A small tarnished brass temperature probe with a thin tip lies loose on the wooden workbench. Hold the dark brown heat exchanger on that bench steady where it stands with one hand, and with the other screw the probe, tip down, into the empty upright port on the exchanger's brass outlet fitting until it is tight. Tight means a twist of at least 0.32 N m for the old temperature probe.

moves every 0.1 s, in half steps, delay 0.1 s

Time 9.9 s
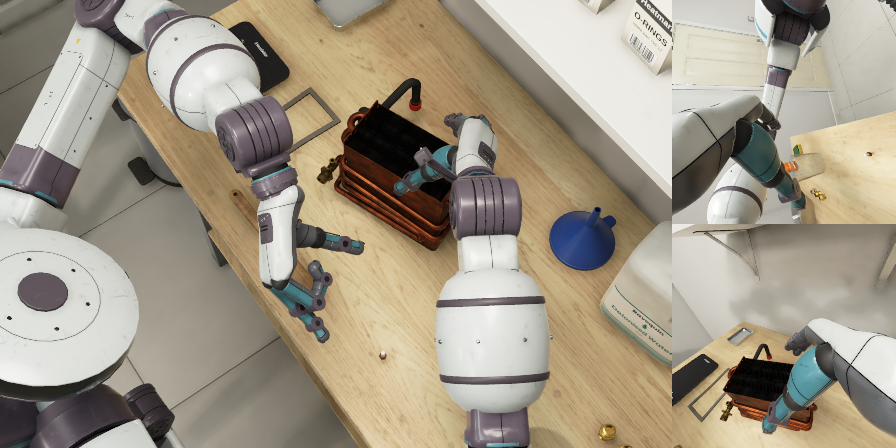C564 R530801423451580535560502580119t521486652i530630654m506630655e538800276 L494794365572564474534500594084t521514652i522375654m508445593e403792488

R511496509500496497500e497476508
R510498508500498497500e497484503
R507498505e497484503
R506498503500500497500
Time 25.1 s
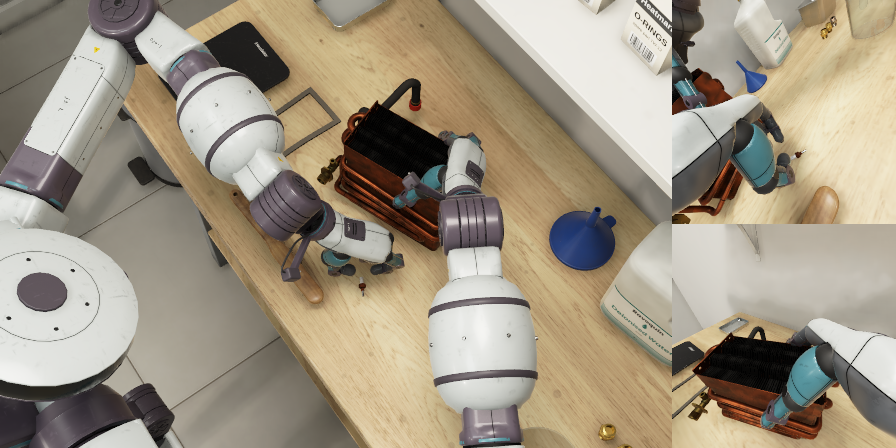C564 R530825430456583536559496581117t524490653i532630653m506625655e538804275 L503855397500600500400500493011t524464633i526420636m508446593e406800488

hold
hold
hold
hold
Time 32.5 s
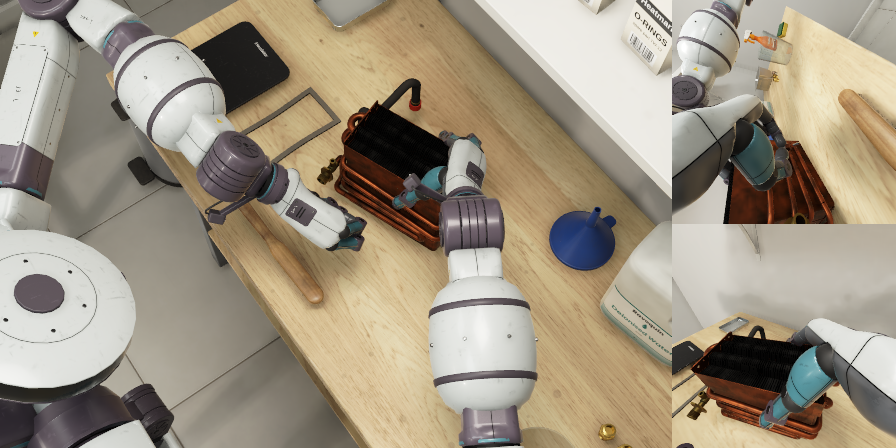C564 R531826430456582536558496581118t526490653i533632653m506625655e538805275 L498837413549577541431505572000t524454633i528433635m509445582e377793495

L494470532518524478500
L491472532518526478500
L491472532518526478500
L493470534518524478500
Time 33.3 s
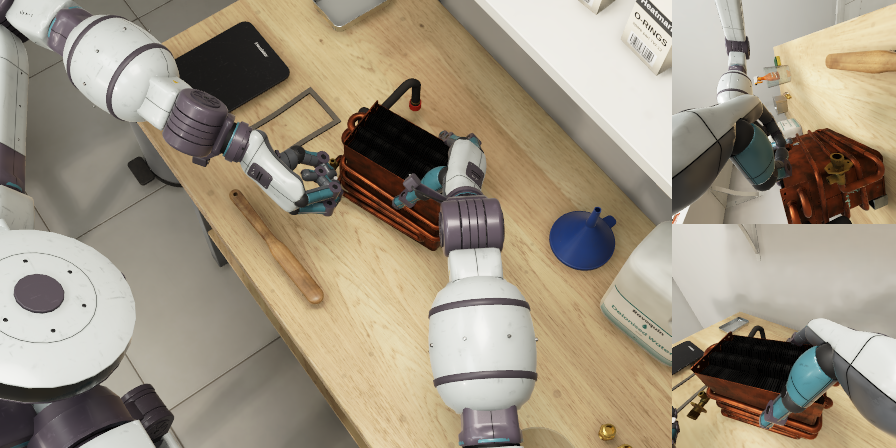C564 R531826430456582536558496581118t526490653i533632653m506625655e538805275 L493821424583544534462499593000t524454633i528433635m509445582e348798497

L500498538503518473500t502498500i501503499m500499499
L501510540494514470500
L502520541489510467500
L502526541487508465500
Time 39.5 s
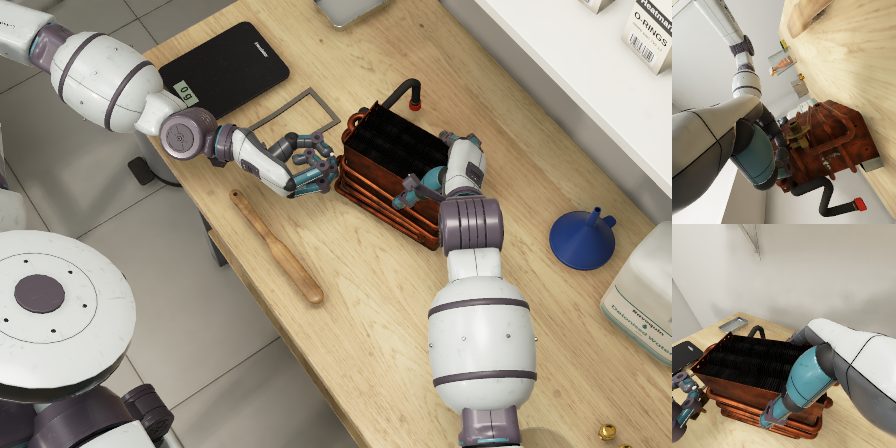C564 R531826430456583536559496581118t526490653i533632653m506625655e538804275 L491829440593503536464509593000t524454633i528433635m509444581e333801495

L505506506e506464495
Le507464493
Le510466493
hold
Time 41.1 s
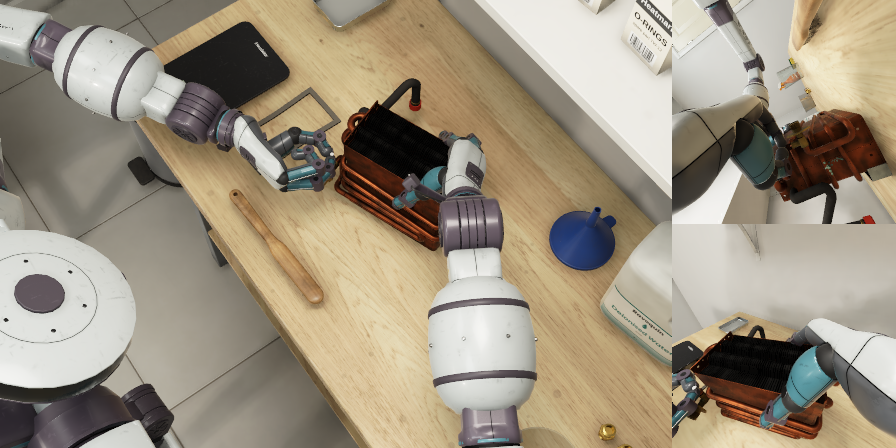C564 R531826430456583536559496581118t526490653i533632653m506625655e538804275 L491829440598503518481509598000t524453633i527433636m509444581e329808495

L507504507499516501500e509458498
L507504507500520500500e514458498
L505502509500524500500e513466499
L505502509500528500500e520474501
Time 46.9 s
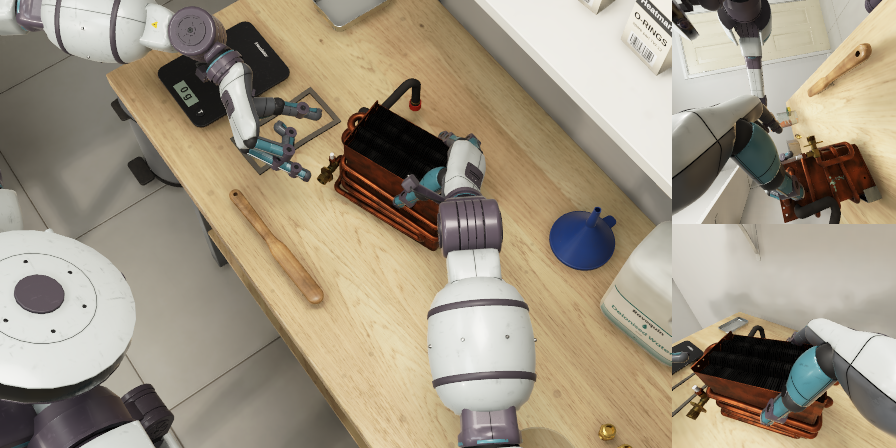C564 R530826429457583536559495581114t526494654i533632653m507625655e538804275 L479823442589543486514503599066t522502654i522385656m509446593e327796493

L514502501501492516500t500490500i500505499e515490502
L516502499500490521500t500490500i500508500e521484502
L518500499500488524500t500490500i500510500e524480503
L520500498500486524500t500490500i500510500e528476501
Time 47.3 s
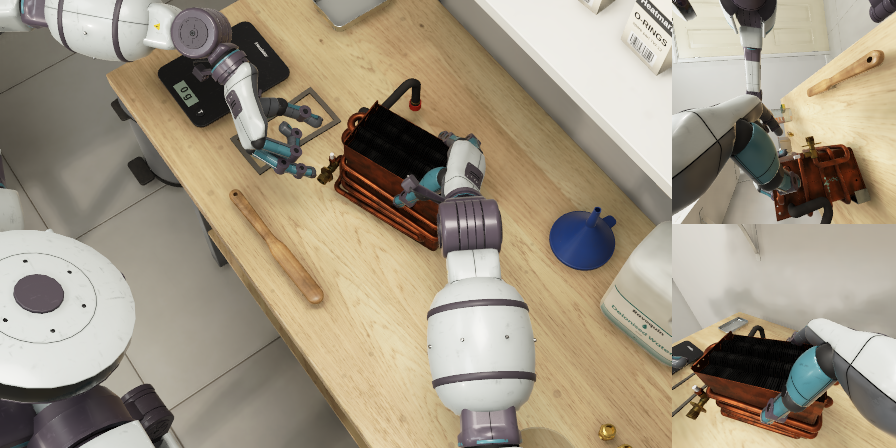C564 R530826429457583536559495581114t526494654i533632653m507625655e538804275 L481823441584553492507504600049t521489653i521393655m509446593e330794493

L520500498502486523500t500491500i500510500e528478501
L520500498502488523500t500491500i500510500e534478502
L518502499502488523500t500491500i501510500e533476500
L520502498500488524500t500491500i501511500e537480502
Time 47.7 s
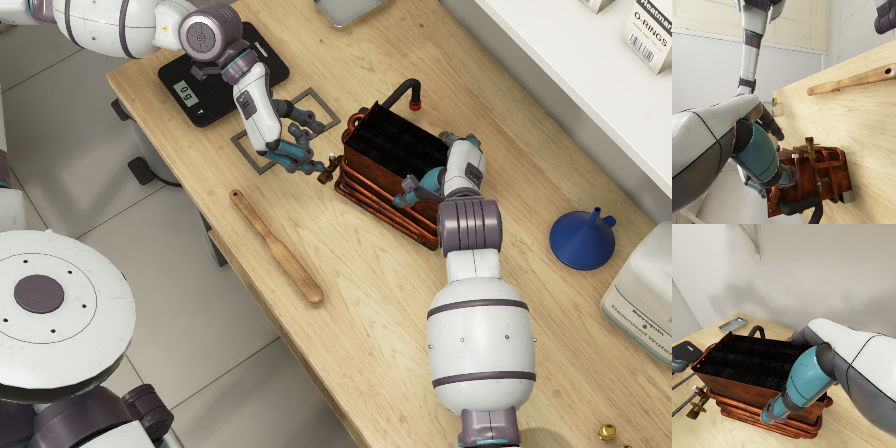C564 R530826429457583536559495581114t526495654i533632653m507625655e538804275 L483822440575567500497503600032t521478654i521406655m509446593e337790494

L520502498499488523500t500490500i501511500e537484502
L518502499500488521500t500490500i501511500e535484500
L517504501501490518500t500490500i501506500e534484499
L517504501501492516500t500496500i501505500e530488500
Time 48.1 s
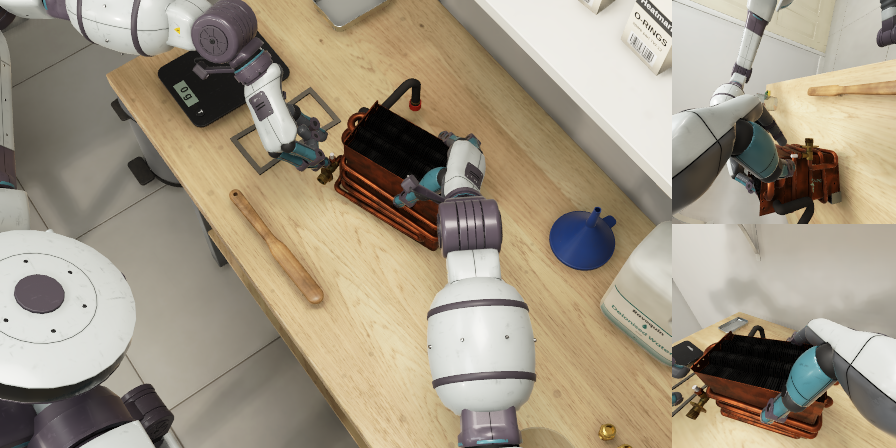C564 R530826429457583536559495581113t526495654i533632653m507625655e538804275 L485822440564576506488502599016t521468654i523418655m509446593e344786494

L515508502501494510500i500502500e523496501
L514510503501496507500t501496499i501507499m500500499e515502502
L511512503t500498500i500501500m500500501e511508503
L511514503e510514505
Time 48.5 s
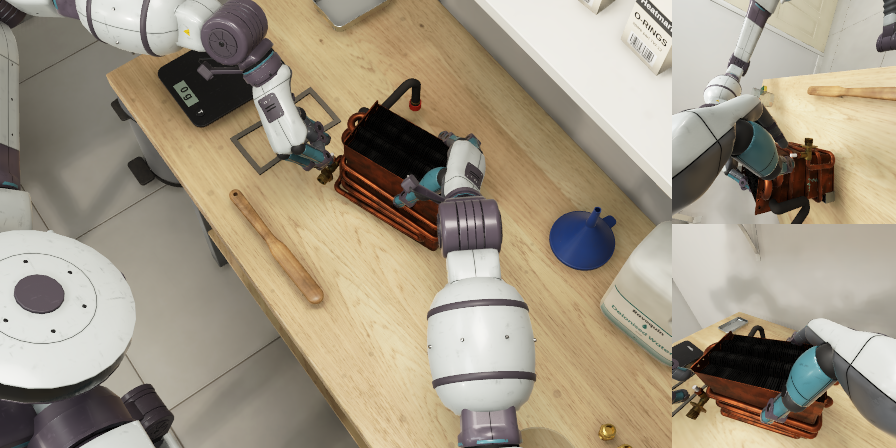C564 R530826429457583536559495581113t526495654i533632653m507625655e538804275 L487823439557582510484500599006t522461653i524425655m509446592e349785494

L511514506m500500501e505518506
L511514506e507516505
L511514506e508514503
L511514503e505520506
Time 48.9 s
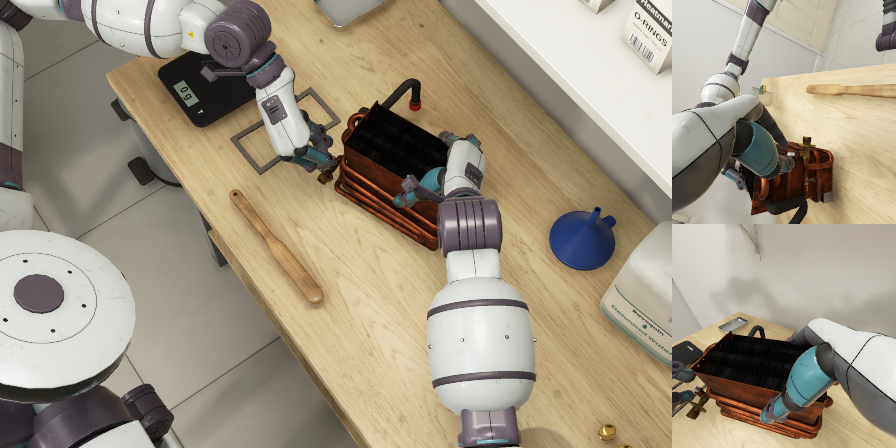C564 R530826429457583536559495581113t526495654i533632653m507625655e538804275 L487825440557582510484500599007t521461654i524423655m509446593e351788495

L511514503e505520506
L510514505e506512503
L511512506e504506502
L510512505e506504500
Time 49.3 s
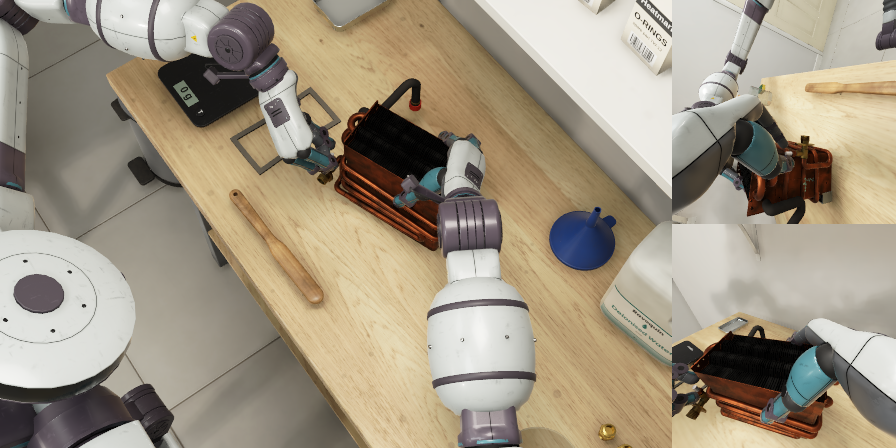C564 R530826429457583536559495581113t526495654i533632653m507625655e538804275 L488827440557582510484499599007t521462654i524423655m509446593e352791496

L510510505e506504500
L510508505
hold
L507508505
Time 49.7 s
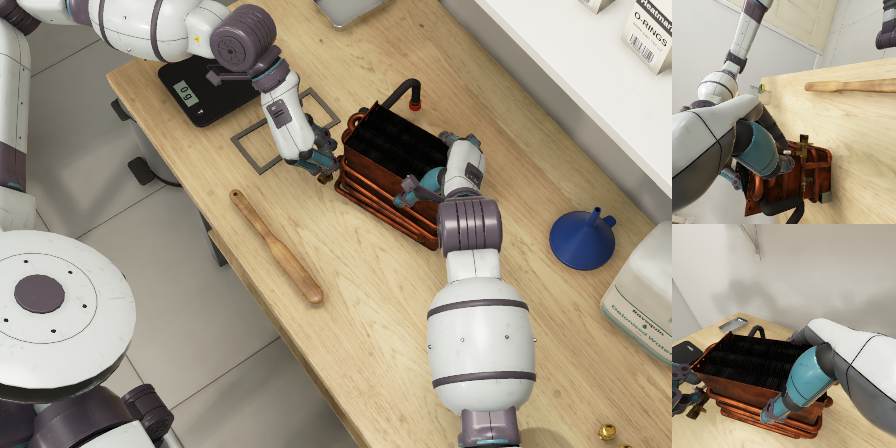C564 R530826429457583536559495581113t526495654i533632653m507625655e538804275 L489828440557582510484500599007t521462654i524423655m509446593e353792496

hold
hold
hold
L513506515
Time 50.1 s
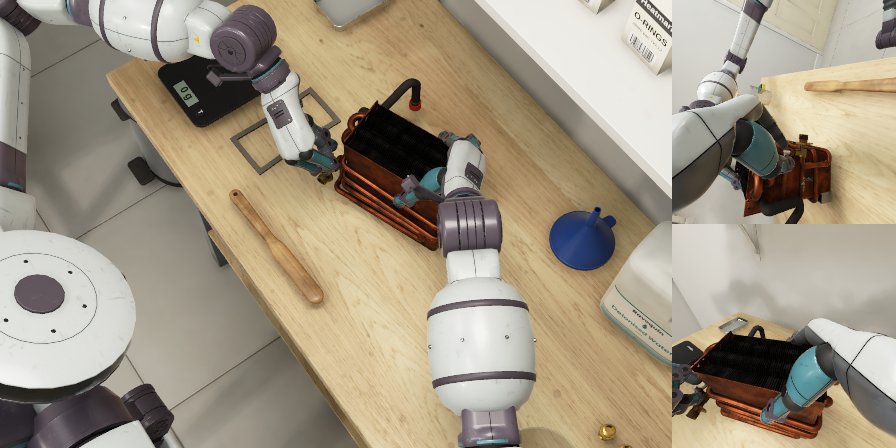C564 R530826429457583536559495581113t526495654i533632653m507625655e538804275 L489828440557582510484500599007t521462654i524423655m509446593e353792496

L517508522
L512508525499500501500
L502508520
L498510513
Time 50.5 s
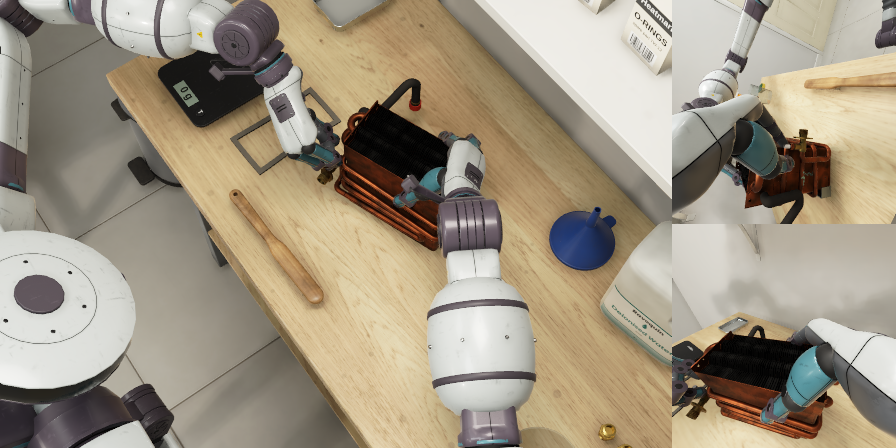C564 R530826429457583536559495581113t526495654i533632653m507625655e538804275 L490828443557582509484500599007t521461654i523422655m509446593e353793497

L498508504i500503499
L497508503
L496506504i501505499
L495506507i501505499
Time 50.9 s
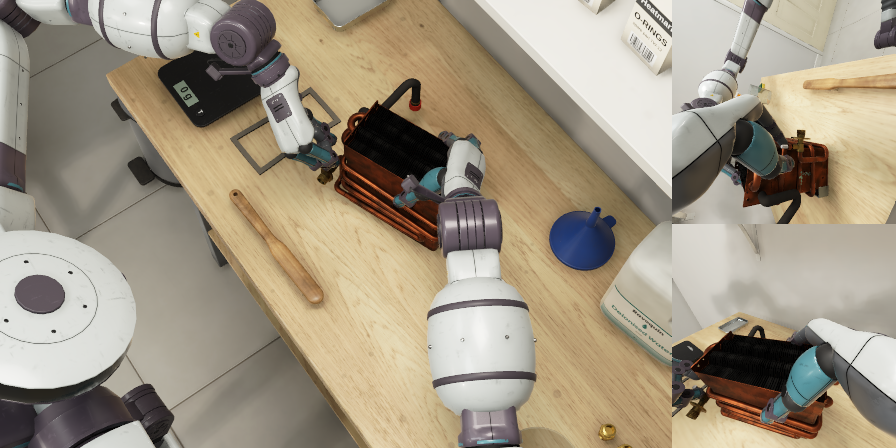C564 R530826429457583536559495581113t526495654i533632653m507625655e538804275 L488828443557582510484500599008t521461654i523420656m509446593e352793497

L495506510i501506498
L498506513i501507498
L499506514
L504506516i501508498
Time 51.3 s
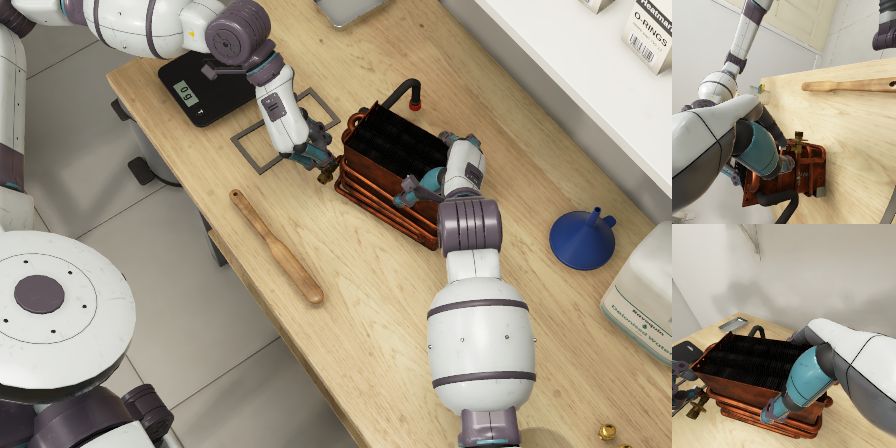C564 R530826429457583536559495581113t526495654i533632653m507625655e538804275 L486828443557582509484500599008t521461654i523420655m509446593e350794497

L505506517
L502506517i501509498
L497506514i501510498
L497506503i501510498
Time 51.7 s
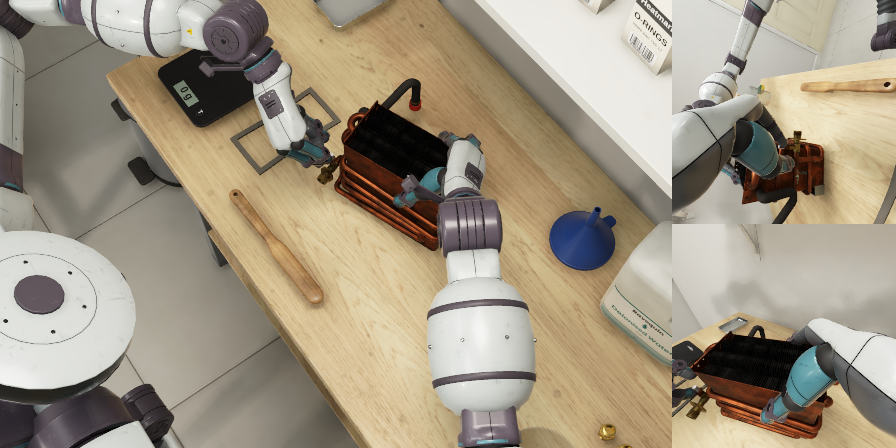C564 R530826429457583536559495581113t526495654i533632653m507625655e538804275 L485828444557582509484500599008t521461654i523420655m509446593e349795497

L498506491
L509506486i501509498
L522506483i500498500
L534506490i499494501
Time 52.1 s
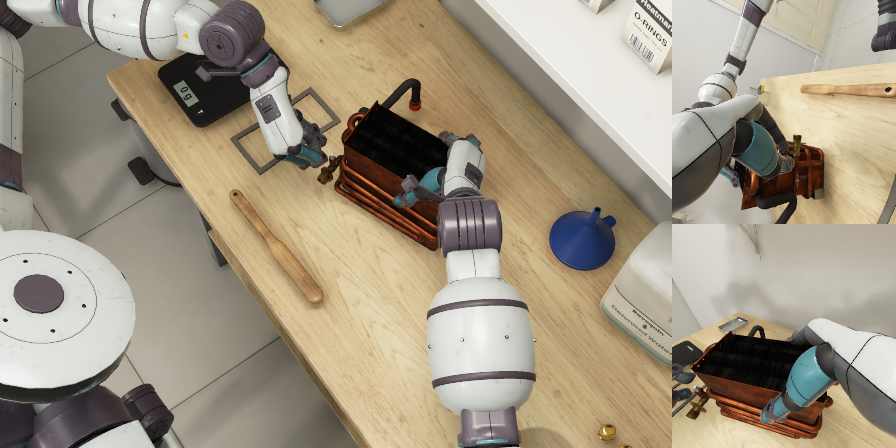C564 R530826429457583536559495581113t526495654i533632653m507625655e538804275 L485828442557582510484500599003t521461654i525430653m509446593e348794497

L535506500e528486499
L528506513i499496501
L519504518
L509504519
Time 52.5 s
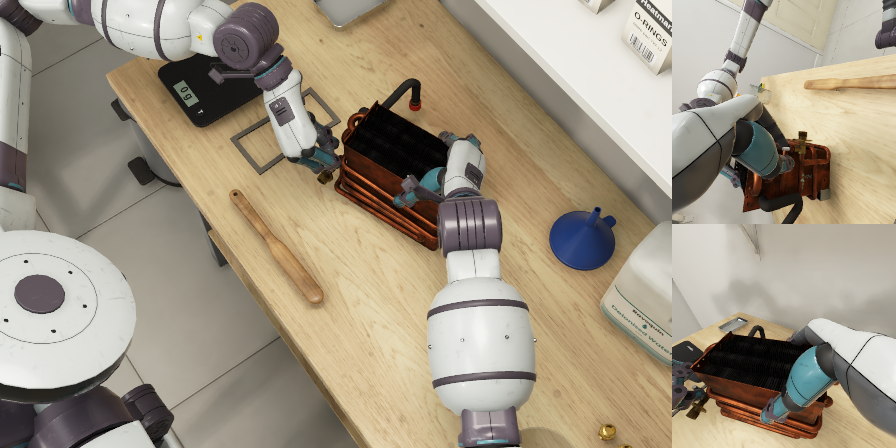C564 R530826429457583536559495581113t526495654i533632653m507625655e538804275 L490828442557582509484500599006t521461654i524424654m509446593e353792496

L502508517
L499508511
L498508504
L497506503i501504500
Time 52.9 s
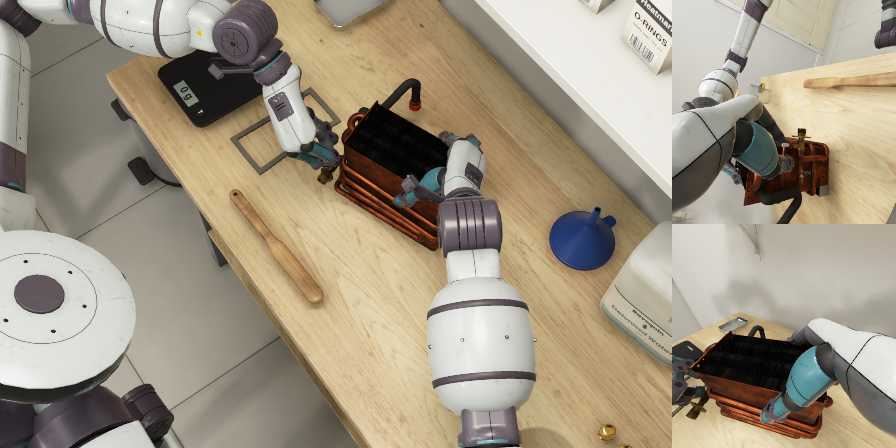C564 R530826429457583536559495581113t526495654i533632653m507625655e538804275 L489828443557582509484500599008t521461654i523420655m509446593e353793497

L496506504
L495506507i501505499
L497506508i501506498
L497506511i501507498
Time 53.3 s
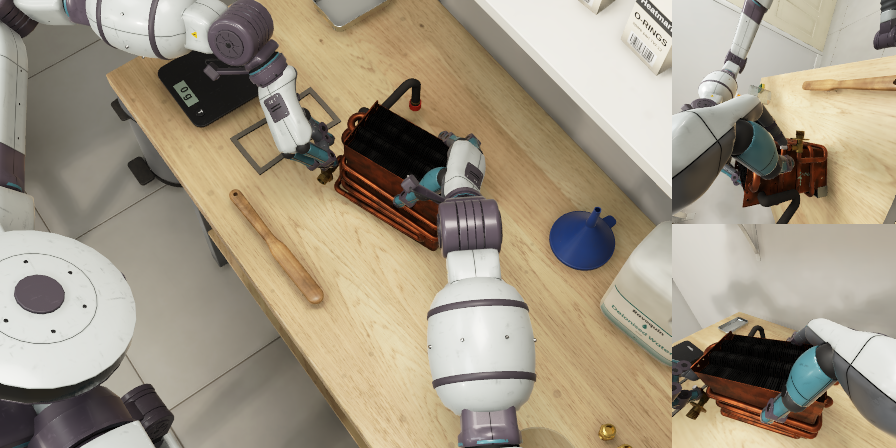C564 R530826429457583536559495581113t526495654i533632653m507625655e538804275 L488828443557582510484500599009t521461654i523419656m509446593e351793497

L499506514i501508498
L502506517i501508498
L505506517i501509498
L501506516i501510498
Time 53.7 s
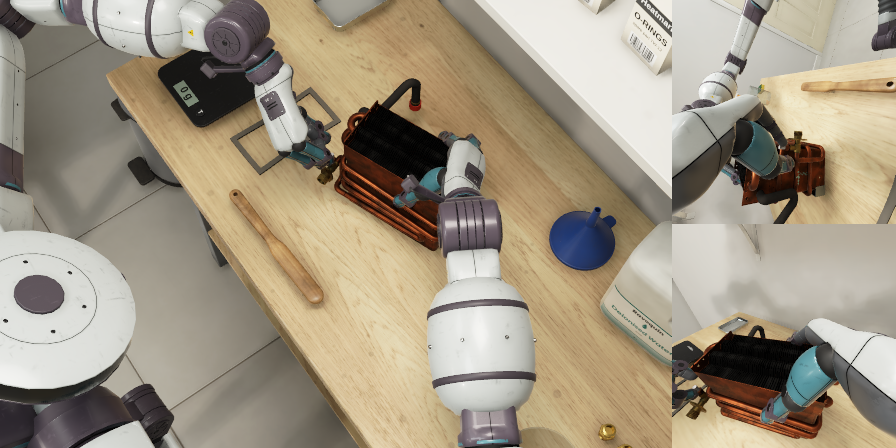C564 R530826429457583536559495581113t526495654i533632653m507625655e538804275 L486828444557582509484500599009t521461654i523419656m509446593e349794497

L498506513i501511498
L497506503
L499506493i501511497
L509506486
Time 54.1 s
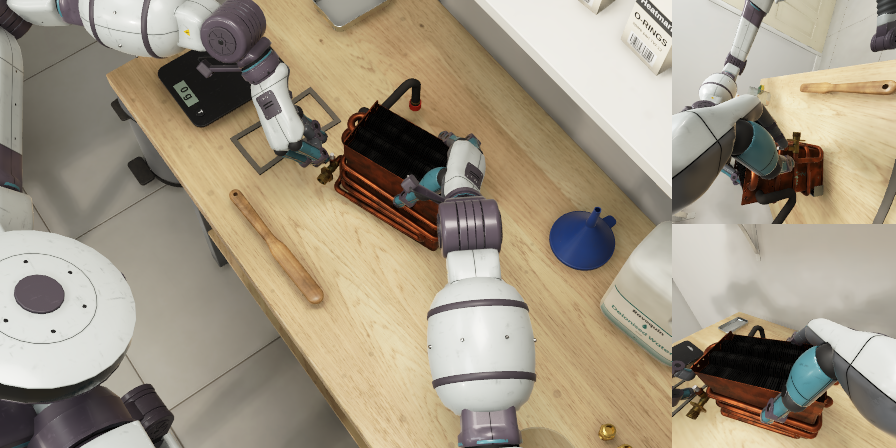C564 R530826429457583536559495581113t526495654i533632653m507625655e538804275 L484828444557582509484500599005t521461654i524426655m509446593e348795497

L522506483i500497500
L532506490i499493502
L535506500i499493502
L524506505
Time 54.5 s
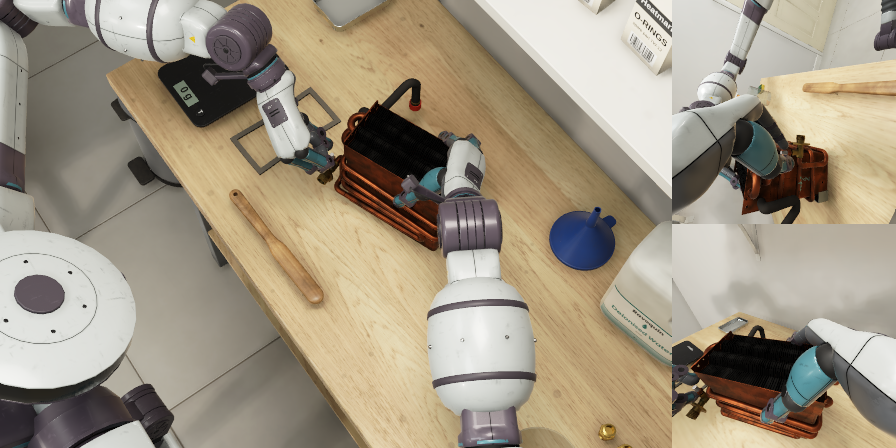C564 R530826429457583536559495581113t526495654i533632653m507625655e538804275 L487828441557582510483500599005t521461654i524427654m509446593e351793497

hold
L507504505
L507504505
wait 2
L511506512
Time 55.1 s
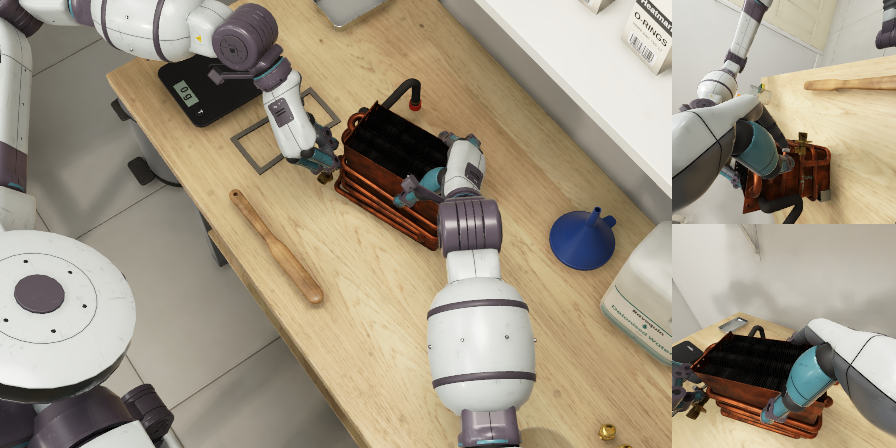C564 R530826429457583536559495581113t526495654i533632653m507625655e538804275 L490828441557582510484500599006t521461654i524423655m509446593e353793497

L515506516
L509506519e494496500
L503508519
L502508514
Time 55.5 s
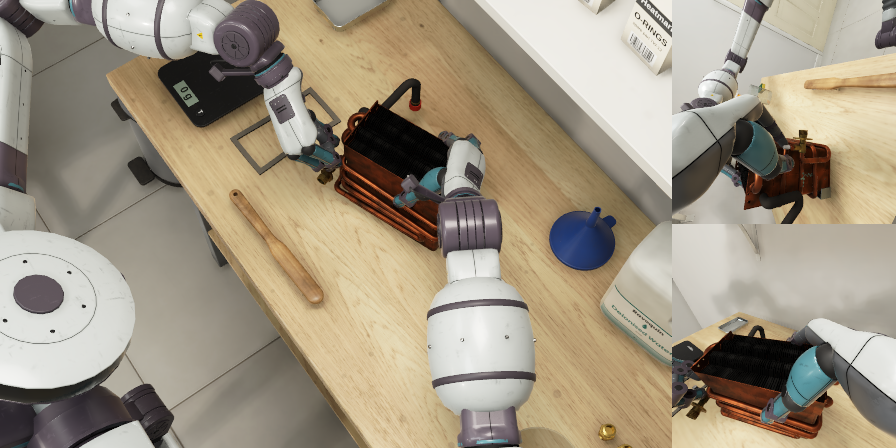C564 R530826429457583536559495581113t526495654i533632653m507625655e538804275 L490828442557582509484500599007t521461654i523421655m509446593e353793497

Li500503499
L504508504
L503508503i501505499
L501506504i501506499
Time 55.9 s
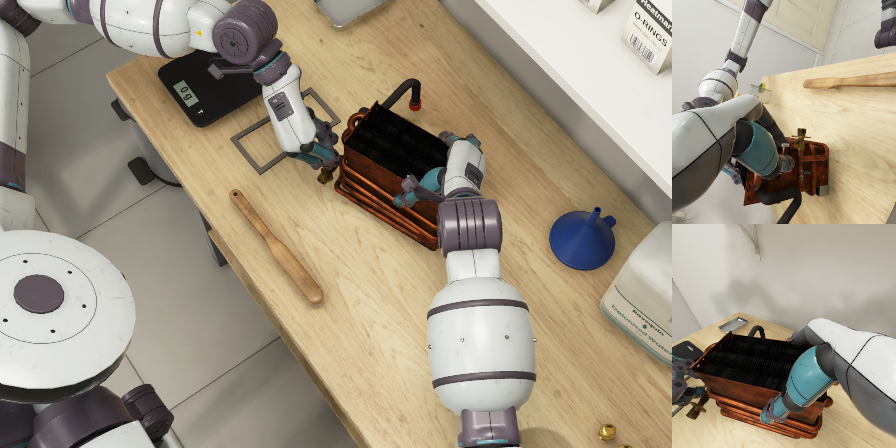C564 R530826429457583536559495581113t526495654i533632653m507625655e538804275 L489828443557582509484500599008t521461654i523420655m509446593e352793497

L501506504
L501506504i501507498
L500506506
Li501507498
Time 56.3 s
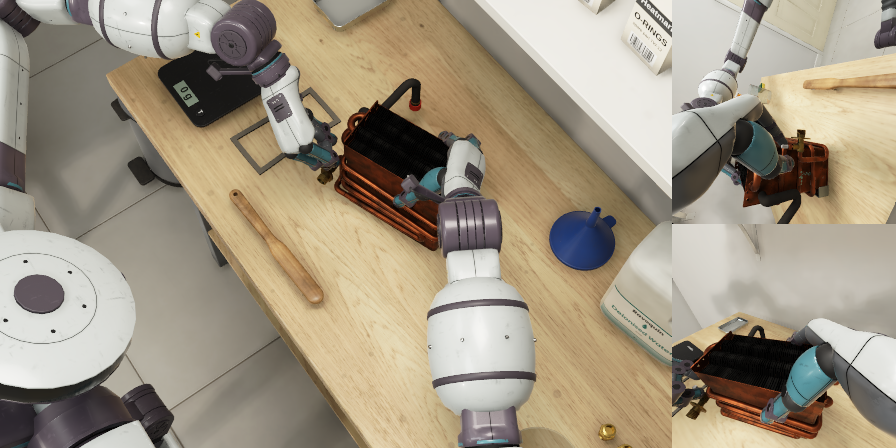C564 R530826429457583536559495581113t526495654i533632653m507625655e538804275 L489828443557582510484500599008t521461654i523421655m509446593e352793497

L501506507
L500506508i501508498
L500506508
L500506508i501509498
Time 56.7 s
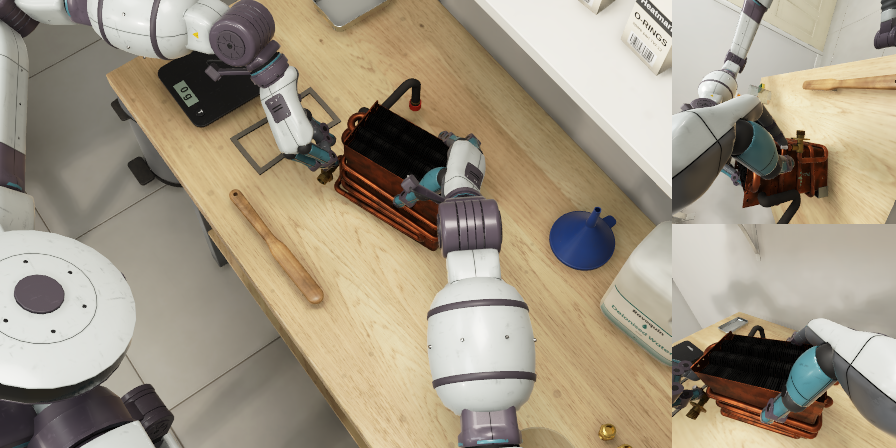C564 R530826429457583536559495581113t526495654i533632653m507625655e538804275 L488828443557582510484500599008t521461654i523420655m509446593e351793497

hold
L501506510i501510498
hold
L502506511i502511497
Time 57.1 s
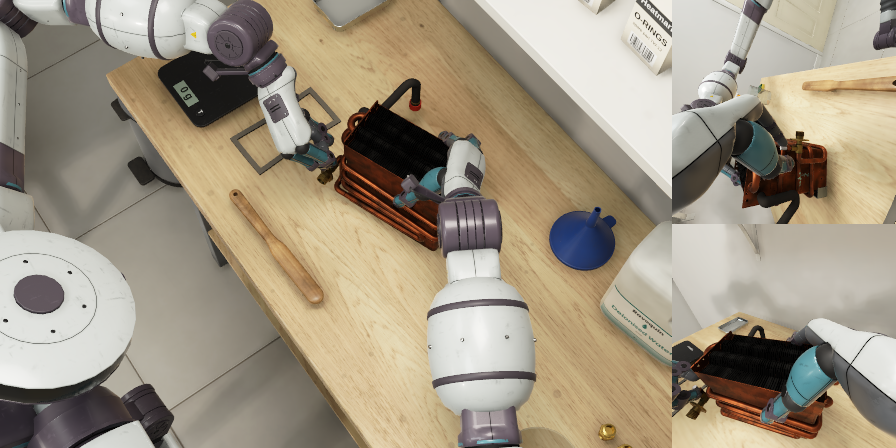C564 R530826429457583536559495581113t526495654i533632653m507625655e538804275 L487828443557582509484500599008t521461654i523421655m509446593e351793497

L502506511
L504506513i502511497
L505506514i501511497
hold
